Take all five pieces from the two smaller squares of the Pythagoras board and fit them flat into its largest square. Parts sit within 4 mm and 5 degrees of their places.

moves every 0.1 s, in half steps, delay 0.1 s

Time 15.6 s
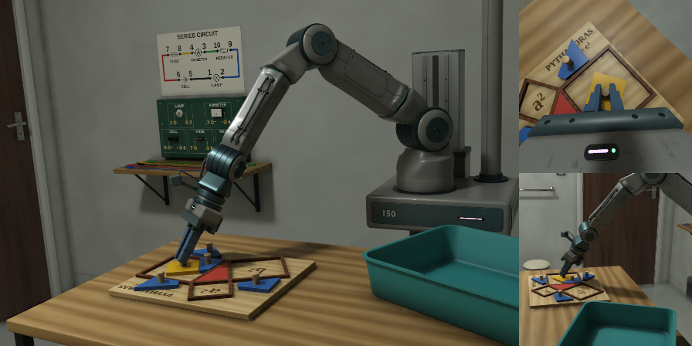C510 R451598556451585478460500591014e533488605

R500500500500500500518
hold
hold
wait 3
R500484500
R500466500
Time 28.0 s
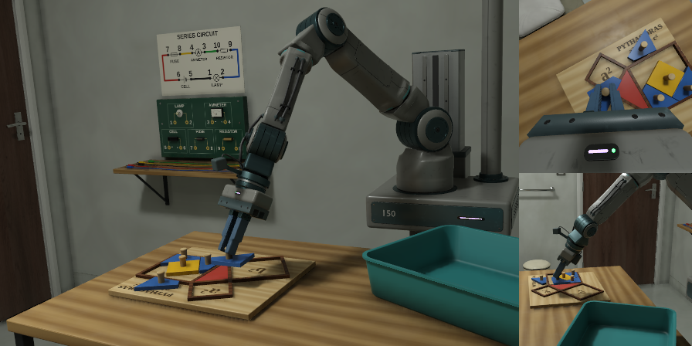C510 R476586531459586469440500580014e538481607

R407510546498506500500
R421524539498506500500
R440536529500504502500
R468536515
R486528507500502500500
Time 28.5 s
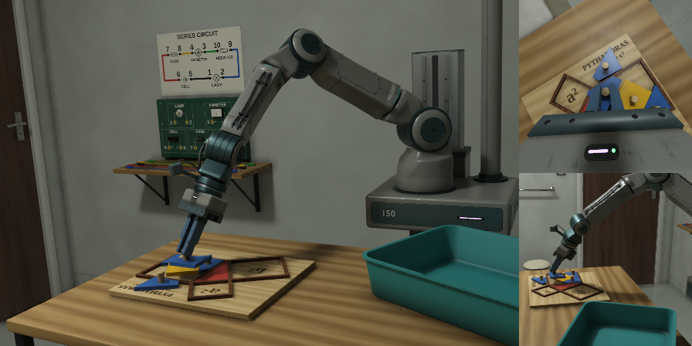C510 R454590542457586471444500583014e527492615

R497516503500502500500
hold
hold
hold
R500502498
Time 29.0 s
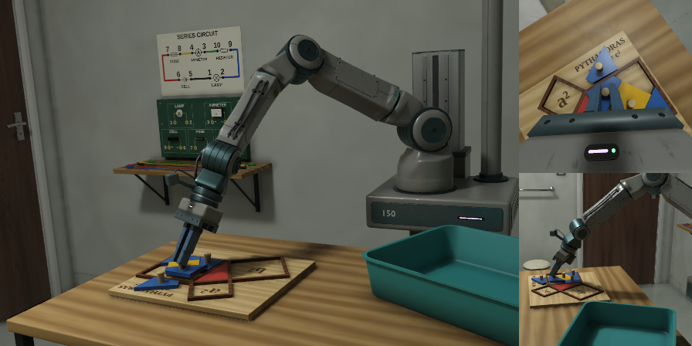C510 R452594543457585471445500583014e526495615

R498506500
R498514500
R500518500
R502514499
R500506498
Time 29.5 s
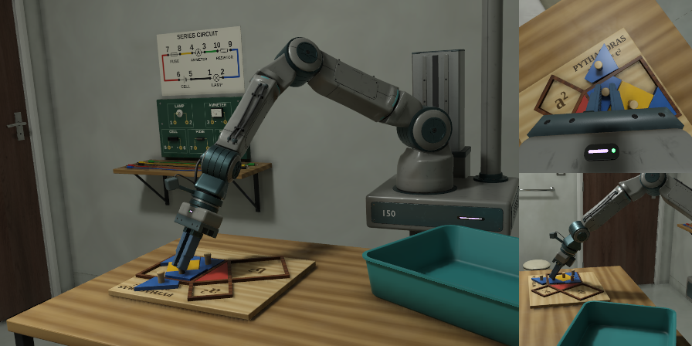C510 R452597543457586471445500583014e525496614

R501502496
hold
hold
R500500498500500500518
hold
hold
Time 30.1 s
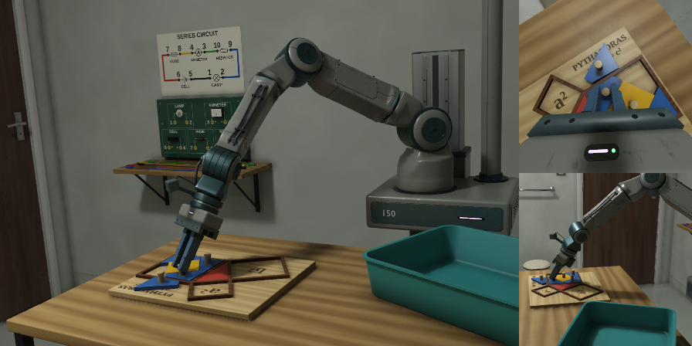C510 R452598542457586472445500583033e525496613

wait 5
R500500502
hold
hold
hold
R500478500
R499456498500502502500
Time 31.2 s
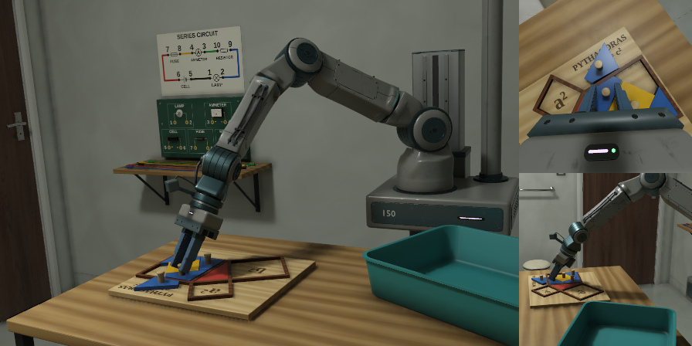C510 R452597543457586472445500583032e525496613

R490450489497506503500
R483464477497510505500
R478482470497510505500
R480496471497508503500
R488502483500506502500
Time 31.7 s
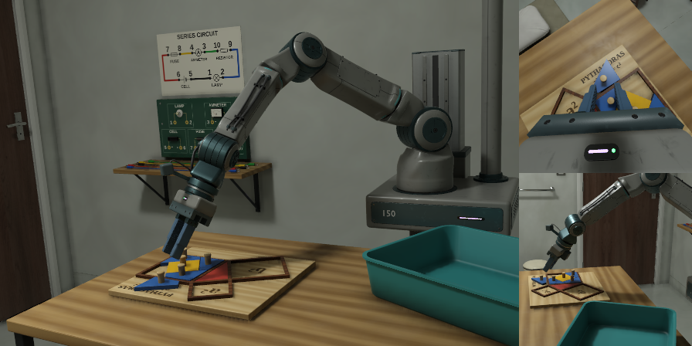C510 R449588538452583472450500587032e527493611

hold
hold
hold
R492512498
R487524493
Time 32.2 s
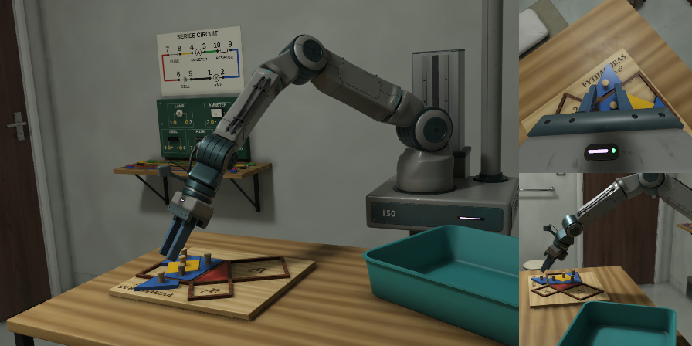C510 R447589536451583473452500588032e527495608

R482536490
R480536489e481540493
R483530492
R487520495
R495508495
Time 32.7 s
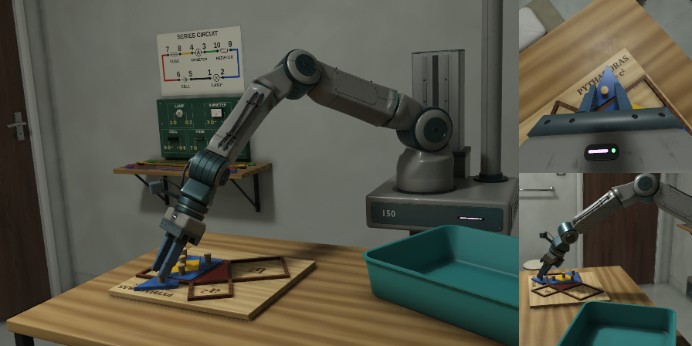C510 R443597534451583474452500588032e523503606

hold
hold
R500500500500500500468
hold
hold
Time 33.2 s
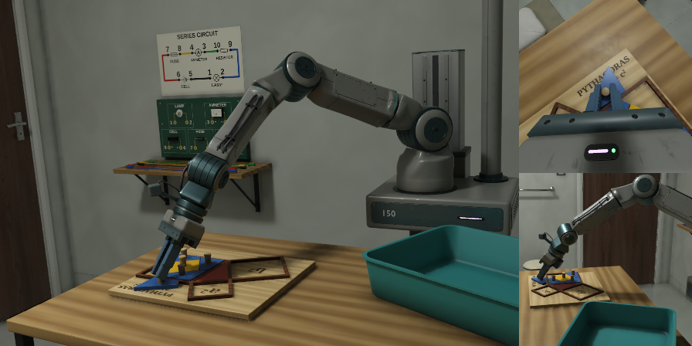C510 R442598534451583473452500588015e523505606

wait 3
R500488500
R500474500500498500500
R499466496500492500500
R499470494500488500500
R499494496498488500500
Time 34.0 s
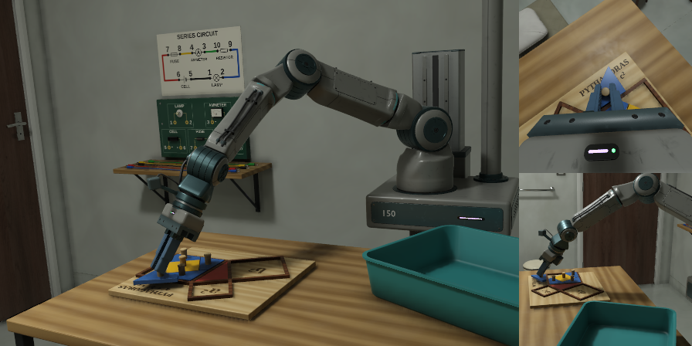C510 R442593533452583472450500586014e523503607

R500514498
R500518500
hold
hold
R502504500
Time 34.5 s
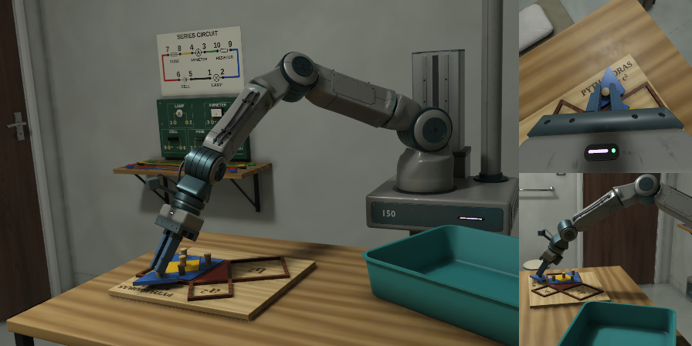C510 R442594533453583469445500584014e522505609

R502510500
R500514500
R500514500
R500512500
hold
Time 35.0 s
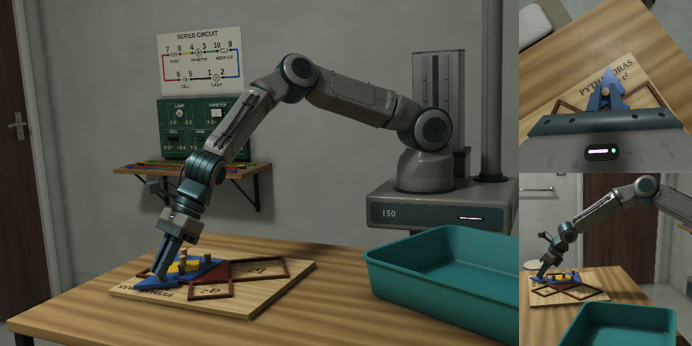C510 R442596533453583469445500584014e521506609

R500502500
hold
hold
R500500500500500500518
hold
hold
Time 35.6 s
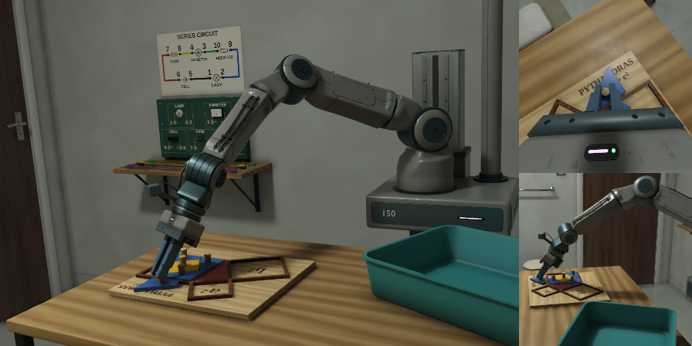C510 R442598533453583469445500584019e521506608

hold
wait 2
R502486500
R506470501
R512462509500504500500
R521464515500508500500
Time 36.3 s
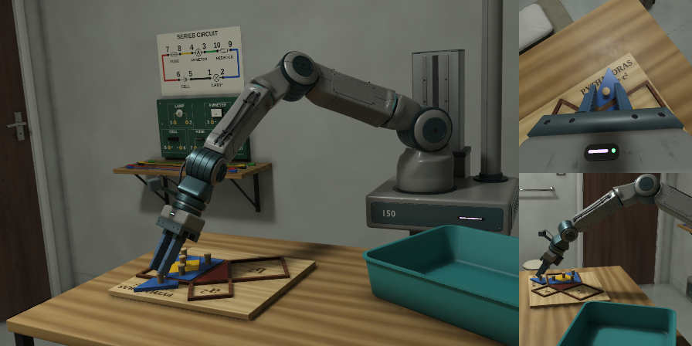C510 R443594533453583469446500584032e522504609

R523474516500508500500
R520484511500506500500
R511494507
hold
hold
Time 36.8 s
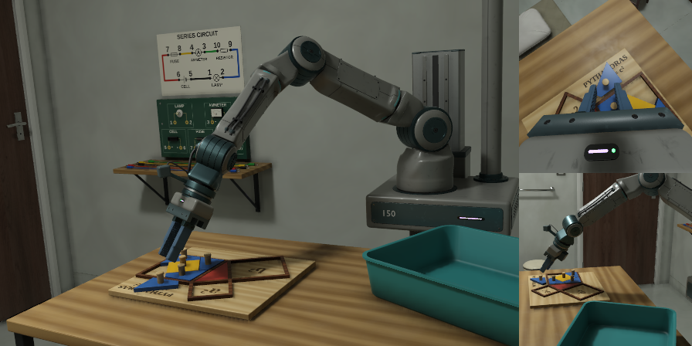C510 R447589536452583472450500587032e526496609

hold
hold
hold
R500500498
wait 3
R493510496
R485522492
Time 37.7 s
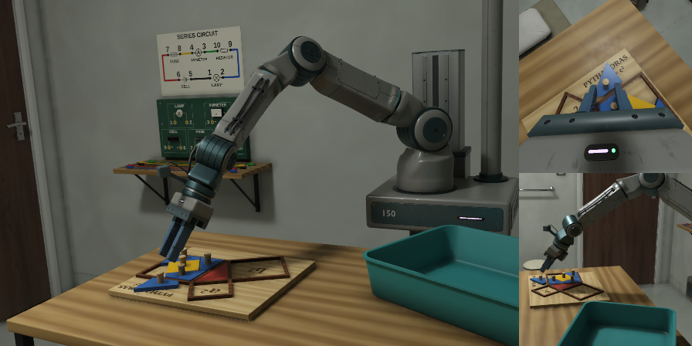C510 R447589536452583472450500587032e526496609

R480534489
R478536489
R482528490
R487518493
R495508497
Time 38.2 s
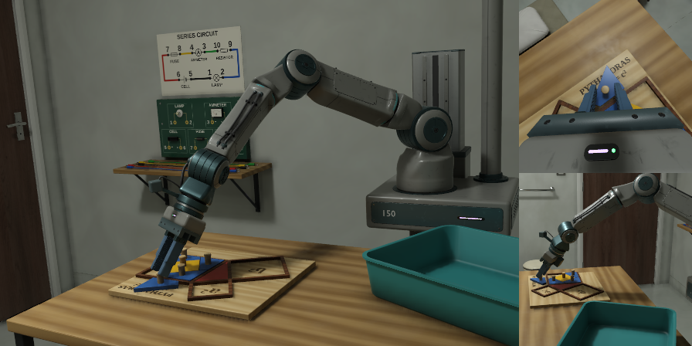C510 R443596533452583472450500587032e523504607

hold
hold
R502500499500500500468
hold
R500500500
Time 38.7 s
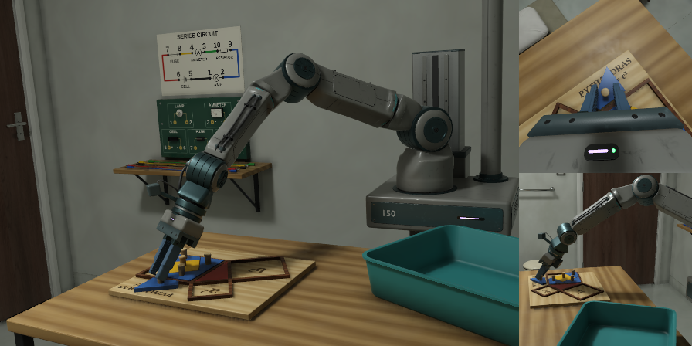C510 R442597533452583472450500587015e522505606

hold
hold
hold
R500488500
R500476500
R502468499500496500500
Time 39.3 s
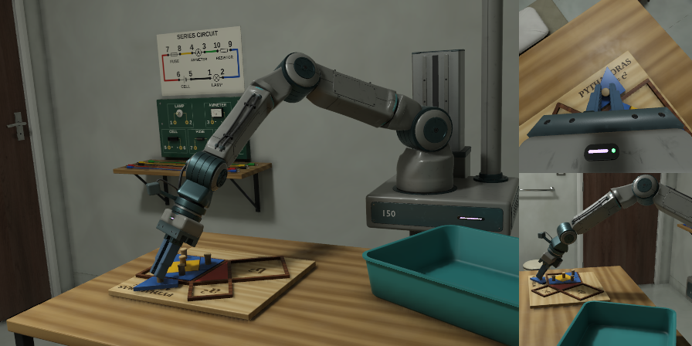C510 R442596533452583472450500587014e522505606

R502472499500492500500
R502492499
R500512500500496500500
R500516498
hold
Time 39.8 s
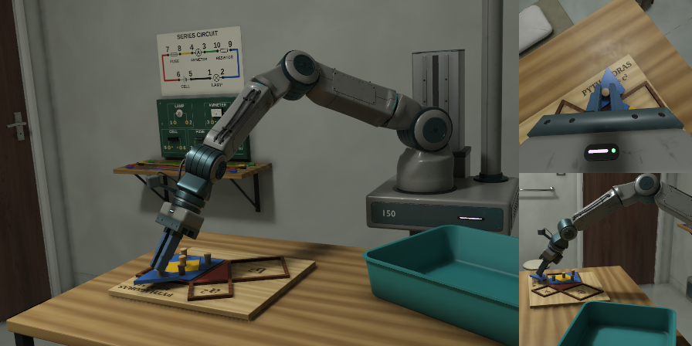C510 R442594533453583470446500584014e522504608

R500500500
hold
hold
R500504500
R500510500500502500500
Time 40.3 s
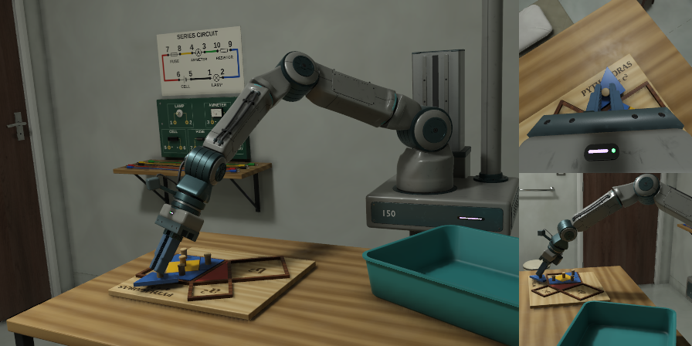C510 R442594533453583470446500584014e522504608

R500516500
R500514500
R500512502
R500508500
hold
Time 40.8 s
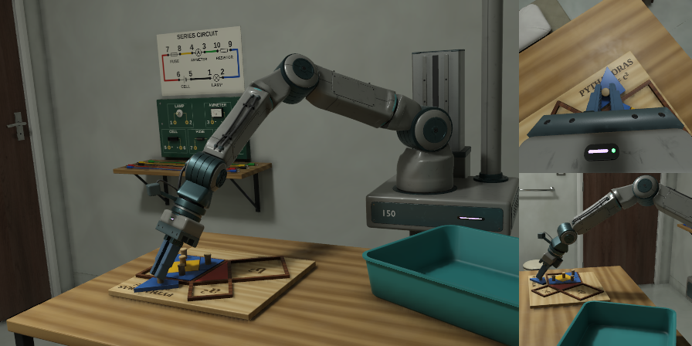C510 R442597533453583470447500585014e522506607

hold
R502502500500500500518
hold
R500502500
hold
hold
